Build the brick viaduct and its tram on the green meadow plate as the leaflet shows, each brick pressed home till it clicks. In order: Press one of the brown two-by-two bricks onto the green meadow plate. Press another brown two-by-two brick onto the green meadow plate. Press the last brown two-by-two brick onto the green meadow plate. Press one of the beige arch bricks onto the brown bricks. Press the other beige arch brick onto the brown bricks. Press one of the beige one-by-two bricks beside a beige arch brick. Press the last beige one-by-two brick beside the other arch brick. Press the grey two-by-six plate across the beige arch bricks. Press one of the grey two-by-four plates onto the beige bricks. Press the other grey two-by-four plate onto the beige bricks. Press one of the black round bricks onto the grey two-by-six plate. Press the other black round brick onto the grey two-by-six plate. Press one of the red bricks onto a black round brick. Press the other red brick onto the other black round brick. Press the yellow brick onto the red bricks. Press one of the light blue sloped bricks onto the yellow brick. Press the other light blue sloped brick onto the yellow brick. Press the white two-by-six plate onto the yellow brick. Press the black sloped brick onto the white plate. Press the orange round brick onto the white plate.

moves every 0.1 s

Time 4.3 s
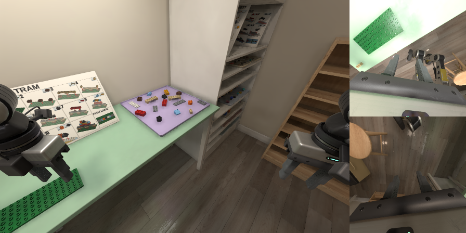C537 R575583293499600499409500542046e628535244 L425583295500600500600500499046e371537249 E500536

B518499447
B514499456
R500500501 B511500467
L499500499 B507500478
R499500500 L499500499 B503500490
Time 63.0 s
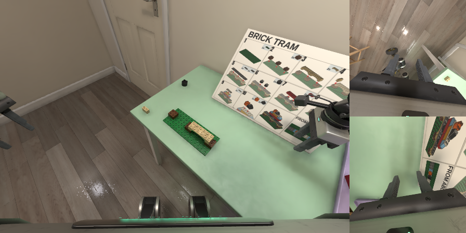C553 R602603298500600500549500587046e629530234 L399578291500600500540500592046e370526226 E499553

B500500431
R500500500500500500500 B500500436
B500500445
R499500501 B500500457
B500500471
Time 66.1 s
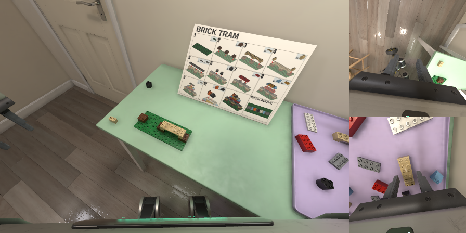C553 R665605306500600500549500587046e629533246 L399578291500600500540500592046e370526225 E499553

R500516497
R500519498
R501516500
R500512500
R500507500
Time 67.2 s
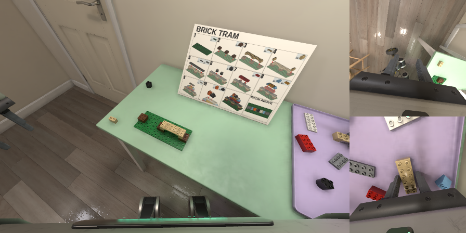C553 R665614305500600500550500587031e628535248 L399578291500600500540500592046e370526225 E499553

R500500500500500500469
hold
R500491500
R499477500
R488470501
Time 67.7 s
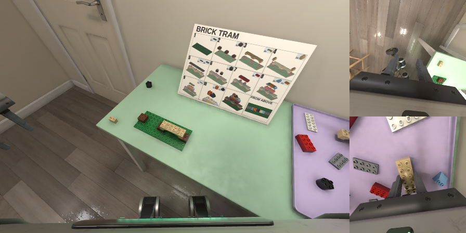C553 R664608305500600500550500587030e628534246 L399578291500600500540500592046e370526225 E499553

R469474503
R455483505
R448491506
R446496506
R446497506500499501500
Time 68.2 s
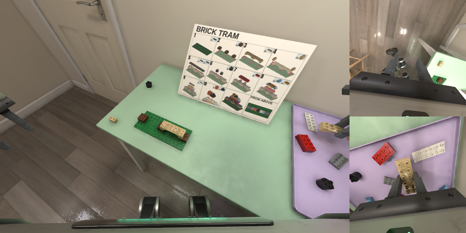C553 R638601308501600500550499587030e629531238 L399578291500600500540500592046e370526225 E499553

R446497506
R446497506
R447497506
R447496506
R446496507
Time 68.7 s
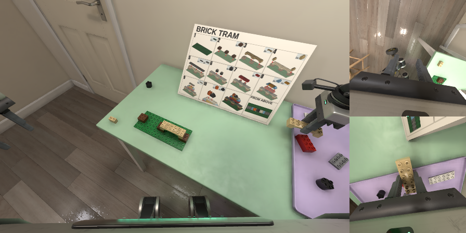C553 R609599312500600500549500587030e629532242 L399578291500600500540500592046e370526225 E499553

R446497507e496502524 Le501500500
R446498506e496501529
R446497506
R447497506
R447498506
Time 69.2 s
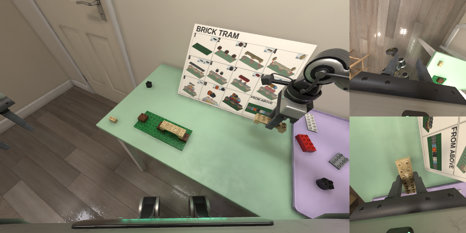C553 R580598315500600500549500587030e626533257 L399578291500600500540500592046e370527226 E499553

R446499506500499500500
R446498506
R446498506
R446499506
R447499506e468501540
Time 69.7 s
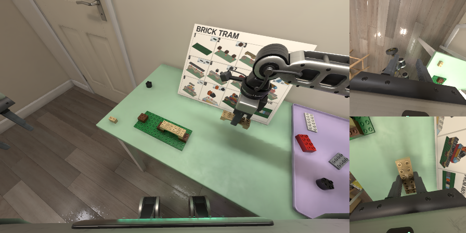C553 R550597318501600500549500587030e614537280 L399578291500600500540500592046e370527226 E499553

R447499506
R446498507
R446499506
R446500506
R446500506
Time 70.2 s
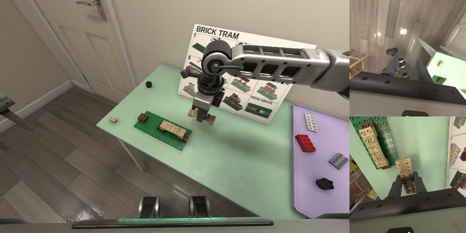C553 R521597322501600500549500587030e592539299 L399578291500600500540500592046e370527226 E499553

R446499506500499501500
R447499506
R447500506
R446500506
R448500506
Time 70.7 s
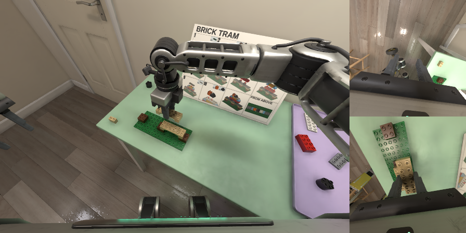C553 R492597325500600499548501588030e564540308 L399578291500600500540500592046e370527225 E499553

R451501506
R461505505
R475511503
R488512503
R496509502
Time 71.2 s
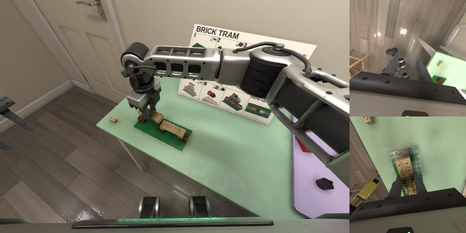C553 R476601327500600499548501588030e546541308 L399578291500600500540500592046e370527225 E499553

hold
hold
R500500500
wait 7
R501500500
hold
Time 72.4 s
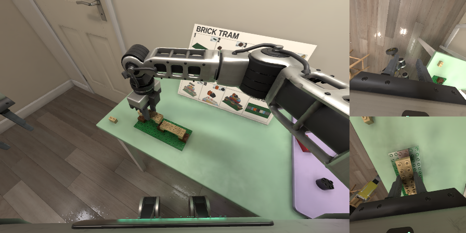C553 R477601327500600500548501588030e546542308 L399578291500600500540500592046e370527225 E499553

hold
hold
R500503499
R500507499
R500511499
R500513500501500500500
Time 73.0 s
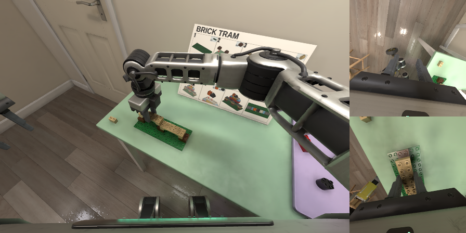C553 R477605327500600500548500588030e546543308 L399578291500600500540500592046e370527225 E499553

R501512500
R501509499
R501506499
R501504500
R500504500
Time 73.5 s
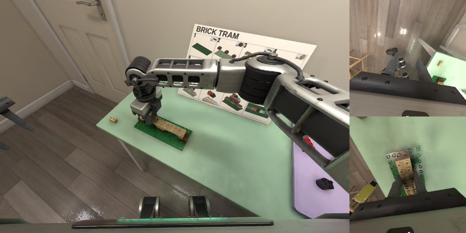C553 R477608327500600500548500588030e546546307 L399578291500600500540500592046e370527226 E499553

R500507500
R500509500
R500510500
R501509500500500500500
hold
R501505500
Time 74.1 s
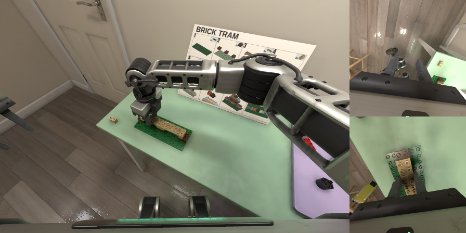C553 R477609327500600500548500588030e546546307 L399578291500600500540500592046e370527226 E499553

R500501500
hold
hold
R500500500500500500516
hold
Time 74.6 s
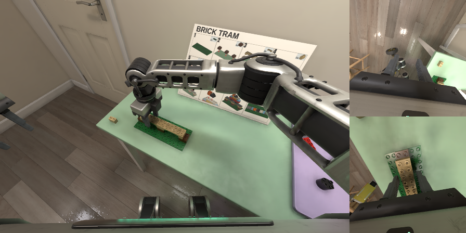C553 R477609327500600500548500588046e546546307 L399578291500600500540500592046e370527225 E499553

hold
R500500500
R501498500
R502485500
R506472499500501500500
R523474495500503500500
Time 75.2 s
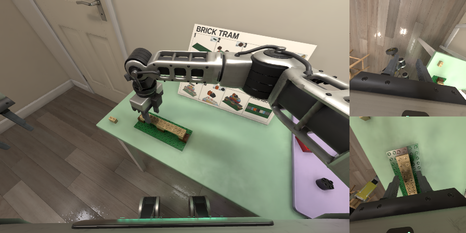C553 R479601326500600500549500587046e548543308 L399578291500600500540500592046e370527225 E499553

R541485492500504500500
R551493490499504500500
R553498489499504500500
R553501489499505500500
R554502489499505499500
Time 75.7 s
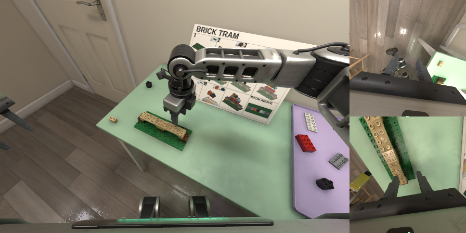C553 R507599321499600500556500583046e575541306 L399578291500600500540500592046e370527225 E499553

R554501489499505499500
R554501489500504500500
R554501489500504500500
R553501488499505499500
R552501488499505499500
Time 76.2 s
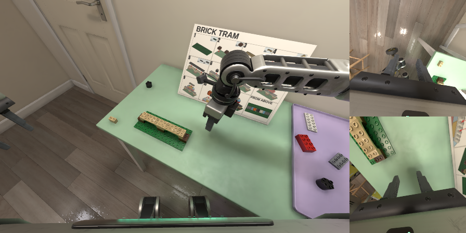C553 R536599314500600500563500578046e601540292 L399578291500600500540500592046e370527225 E499553

R552501486499504500500
R552501484500504500500e538492457
R551501483500505499500e535491454
R550501481500505499500e530492451
R549502479499504500500e527491447
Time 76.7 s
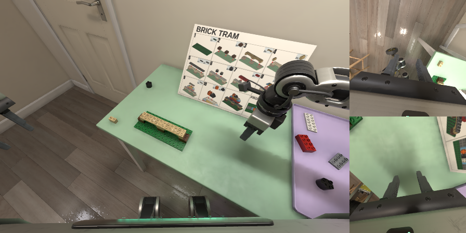C553 R564599305500600500569500572046e622536268 L399578291500600500540500592046e370527225 E499553

R549502476499504500500
R548501474500504500500
R546502472500505499500
R545502471500505499500
R544503470500504500500
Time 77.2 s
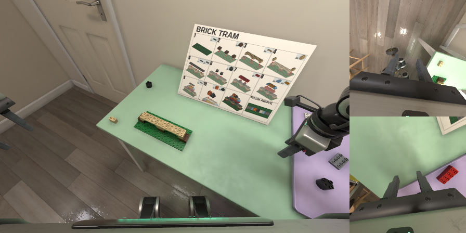C553 R589600290500600501575500566046e629530235 L399578291500600500540500592046e370527225 E499553

R543503467499504500500
R541503465499505500500e490490446
R540503464500505500500 Le501496500
R539503463500504500500
R538503462499504500500
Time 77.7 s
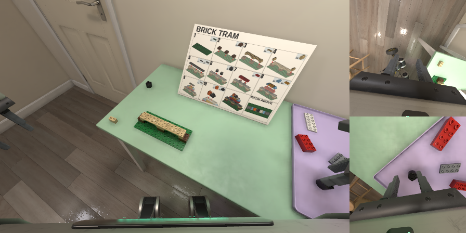C553 R611602270499600500580500560046e623523206 L399578291500600500540500592046e370525225 E499553

R537503461500505499500e478490460
R536503460500505499500e477492463
R536503460500504500500e478493469
R536503460499504500500e480494475
R536503461500505500500e483496481
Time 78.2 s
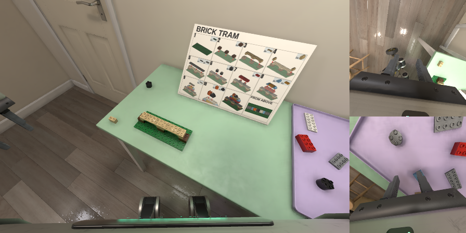C553 R631603249500600500585500553046e611519187 L399578291500600500540500592046e370525225 E499553

R536504461500505500500e484498482
R535503462500504500500e487501486
R533503464499504500500e491503490
R527502470499503500500
R519502479500502499500
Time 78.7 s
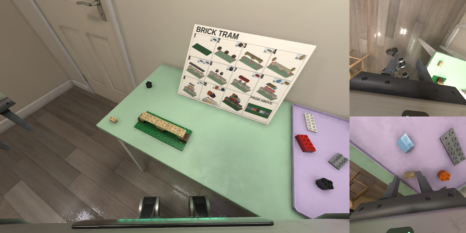C553 R647605230499600500589500546046e605520181 L399578291500600500540500592046e370525225 E499553

R510501489500501499500
R503500496
hold
hold
hold
R500502500500500500495
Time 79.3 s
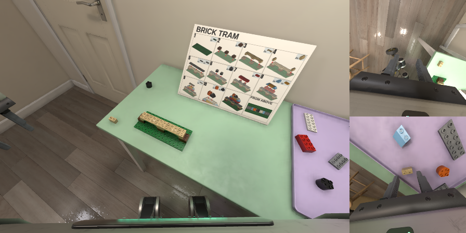C553 R649605228500600500589500546045e605520180 L399578291500600500540500592046e370525225 E499553

R500504499
R500507499
R500510499e504496505
R500513500e507495508
R500516500e507499507
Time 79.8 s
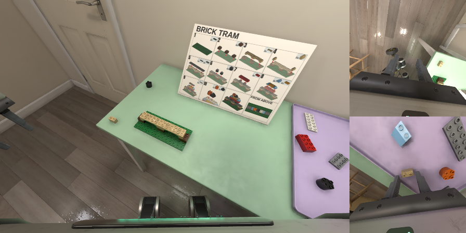C553 R649611228500600500589500546041e606519182 L399578291500600500540500592046e370526225 E499553

R500514500e505504504
R500509500
R500504500
hold
hold
R500500500
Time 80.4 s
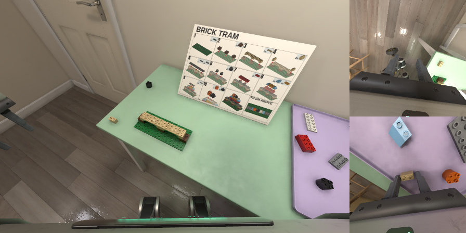C553 R649614228500600500589500546041e608520183 L399578291500600500540500592046e370525225 E499553

R500500500500500500460
hold
hold
hold
R500497500
R499484501
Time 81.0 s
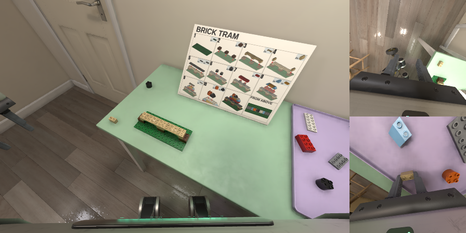C553 R649614228500600500589500546030e608520183 L399578291500600500540500592046e370525225 E499553

R497471504
R487471516500498500500
R476479531500495500500e501490504
R469488540499494500500e508495510
R467494543500494501500e513498515
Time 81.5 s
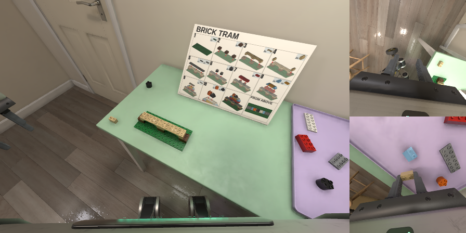C553 R640602239501600500586500551030e607514184 L399578291500600500540500592046e370525225 E499553

R466496544500495501500e516500517
R467496543500495500500e518504520
R467496543500494500500
R466496543500494500500
R465496542501495500500
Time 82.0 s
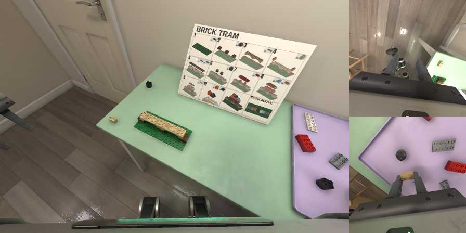C553 R622599263500600499580500560030e618516197 L399578291500600500540500592046e370525225 E499553

R463497540501495501500
R461497538500494501500
R460497537500494500500
R458497534500495500500
R455497531500495500500
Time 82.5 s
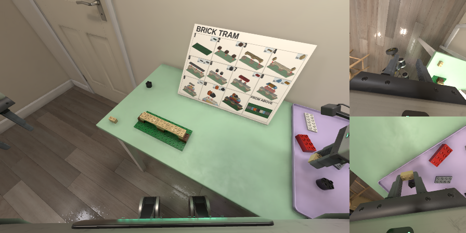C553 R600598284500600499574500567030e628523220 L399578291500600500540500592046e370525225 E499553

R453498528501494500500
R452498526501494500500
R451498523500494500500
R449499520500494500500
R448499517500495501500e486516557
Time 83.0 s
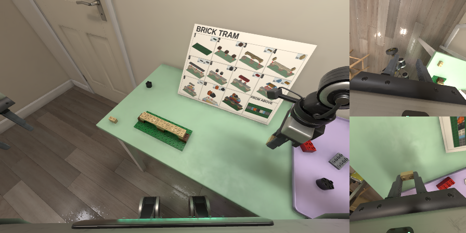C553 R574597297501600500566500575030e628535250 L399578291500600500540500592046e370525225 E499553

R447499514500495501500
R447499512500494500500
R446500509500494500500
R446500508501495500500
R446500507501494501500
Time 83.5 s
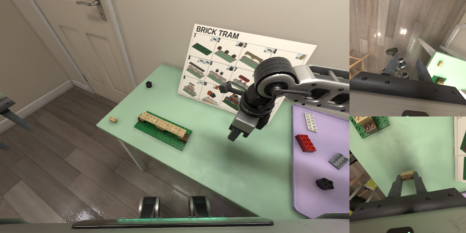C553 R545596303501600500558500581030e613543280 L399578291500600500540500592046e370525225 E499553

R446500507500494501500e457507542
R446500507500495500500e453504539
R448501507500495500500
R454503506500495501500
R467508505500496501500
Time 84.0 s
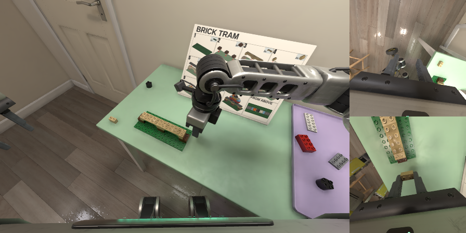C553 R517597307500600499549500587030e588547299 L399578291500600500540500592046e370525225 E499553

R481512503501497501500
R492510501
R498506500
R500503500
R500501500
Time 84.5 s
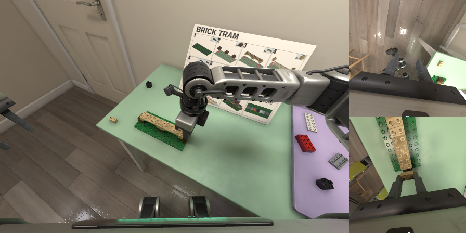C553 R511601308500600500547500588030e583549301 L399578291500600500540500592046e370525225 E499553

hold
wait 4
R500503500
R500507500
R500511500
R500513500
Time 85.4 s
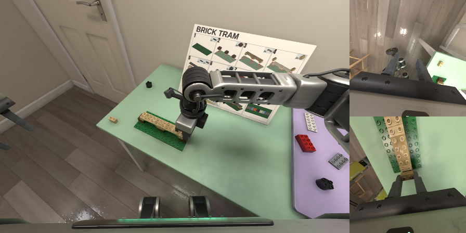C553 R511605308500600500547500588030e583550301 L399578291500600500540500592046e370525225 E499553

R500511500
R499508500
R499506500
R500505500
R500504501
R500506500
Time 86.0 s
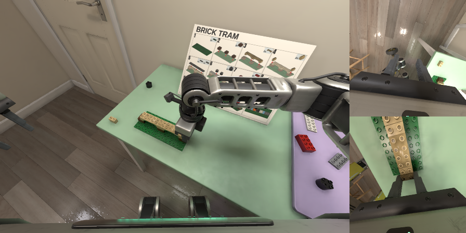C553 R511608308500600501547500588030e583552300 L399578291500600500540500592046e370525226 E499553

R500508500
R500510500
hold
hold
R500507500
R500505500
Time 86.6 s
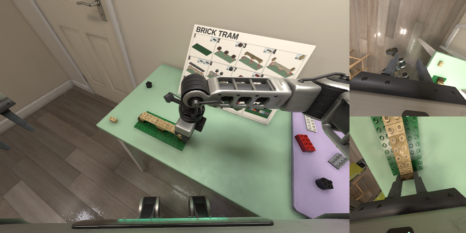C553 R511608308500600501547499588030e583552300 L399578291500600500540500592046e370525226 E499553

R500504500
hold
hold
R500501500
R500499500
hold
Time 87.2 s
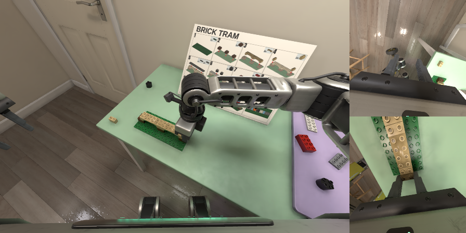C553 R511608308500600500547500588030e583552300 L399578291500600500540500592046e370525225 E499553

R501499501
hold
hold
R499502500
R499503500
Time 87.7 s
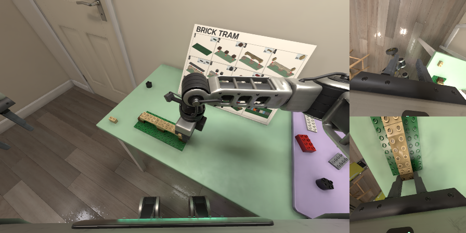C553 R511608308500600500547500588030e583552300 L399578291500600500540500592046e370525225 E499553

R500505500
R500506500
R500507500
R500507500
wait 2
R501504500
R501501500
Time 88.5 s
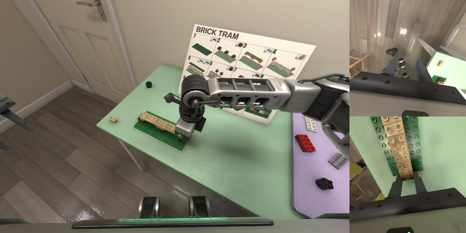C553 R511609308499600500547500588030e583553300 L399578291500600500540500592046e370525226 E499553

hold
hold
hold
R500501500500500500516 L506504507500508500500
R500498500 L513509515500516500500
R501485500 L519514523500524500500
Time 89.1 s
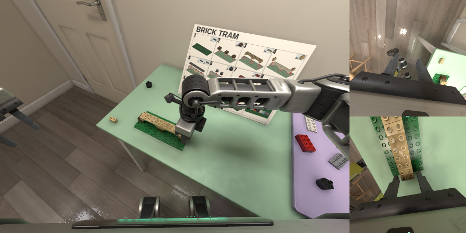C553 R511609308499600500547500588046e583553300 L402580294500600500551500586046e369527230 E499553

R506470499500500499500 L523517528500530500500
R521468496 L526520531500534500500
R538473493 L528522533500536500500
R548478492 L529522534500536500500
R551482491 L528522534501536500500
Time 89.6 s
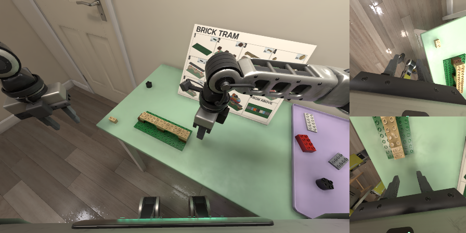C553 R526594306500600501547500588046e597545295 L416590311500600499592500539046e372537254 E499553

R552485491 L528524533501537500500e516515540
R552486491 L528524533501537500500
R552486491 L526522532501535500500
R552487491 L523521528500532500500
R552488491 L519517522500526500500
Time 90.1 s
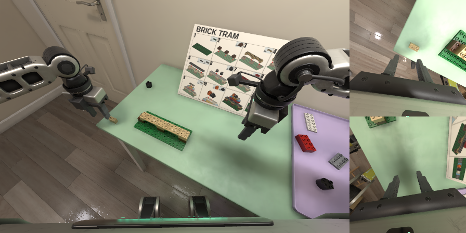C553 R554586301500600501547500588046e620537271 L431603328500600499597500474046e383545275 E499553

R553489491 L514513517501519500500
R553489490 L508507509501510500500
R552490491
R552490491
R552491491499500500500 L499500500500500500500
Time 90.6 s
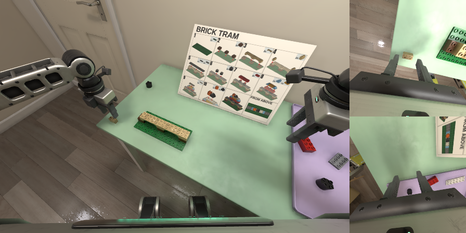C553 R583580295500600501547500588046e629530240 L435607333500600500590500457046e387547279 E499553

R547492492
R539493493e500498471
R523496496e498499485
Re500500496
L500500501
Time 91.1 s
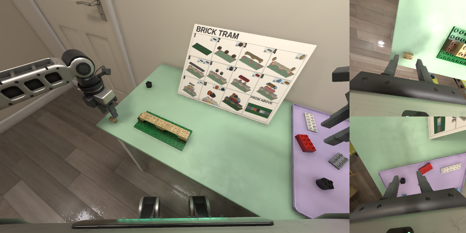C553 R599577292499600500547500588046e629527227 L435606333500600500590500457046e387547279 E499553

hold
hold
hold
L501508500
L501516499
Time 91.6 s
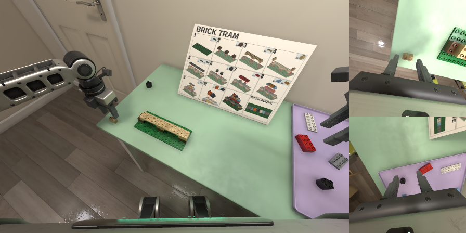C553 R599577293500600500547500588046e629527227 L435608333500600500590500457046e387548279 E499553

L501519499
L501517500
L500512500
L500508500
hold
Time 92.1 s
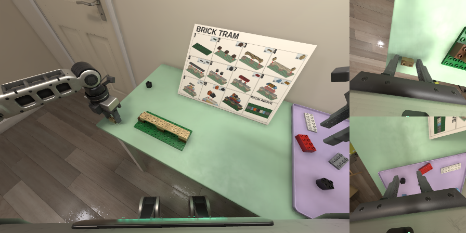C553 R599577293500600500547500588046e629527227 L435616333500600499590500457046e388551279 E499553

L500501500
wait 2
L500500500501501500460
L500500500501501500460
L500500500500500500465
hold
